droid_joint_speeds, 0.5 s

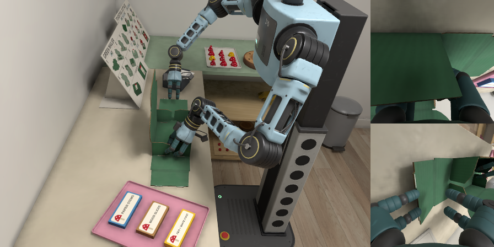R joints 70 62 -115 89 135 -38 -99, 413 -226 807, 1 63 -78, 0 78 63, 40, tips 19 -28 112, 19 29 113, -19 29 113, -19 -27 112. L joints 20 31 -68 107 1 -80 -19, 412 106 784, 49 10 -86, -4 99 9, 0, tips 19 6 128, 19 -7 127, -19 -5 130, -19 8 130. Torso joints 761. Base. Camera 403 960 1558, -3 -80 -60, -100 1 5

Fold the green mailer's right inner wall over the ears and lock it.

[0.14, 0.03, -0.02, 0.19, -0.14, 0.01, 0.25, 0.63, 0.000, 0.000, 0.000, 0.000, 0.000, 0.000, 0.000, 0.000, 0.000, 0.000, -0.001, 0.002, 0.00, -0.01, 0.00, -0.01, 0.00, 0.00, 0.00, 1.00, 0.000, 0.000, 0.000, 0.000, 0.000, 0.000, 0.000, 0.000, 0.000, 0.000, 0.000, 0.000, 0.000, 0.000, 0.000, 0.000]
